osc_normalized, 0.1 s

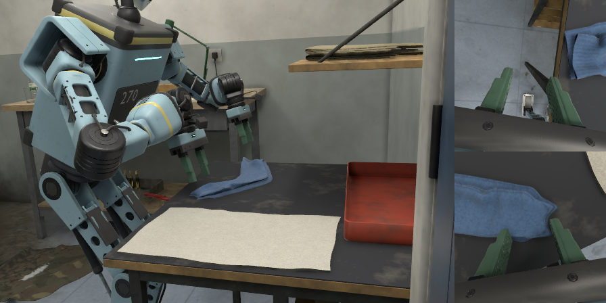R 367 -165 837, 29 -7 -95, -27 -96 -1, 50. L 398 240 846, 29 -8 -95, -10 -99 6, 44. Base. Camera 799 -1216 1175, -30 92 -24, 95 30 -5

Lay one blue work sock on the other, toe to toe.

[0.003, -0.026, 0.000, 0.049, 0.001, -0.209, 0.04, -0.006, 0.082, 0.006, -0.046, 0.030, 0.208, 0.19, 0.000, 0.000, 0.000]
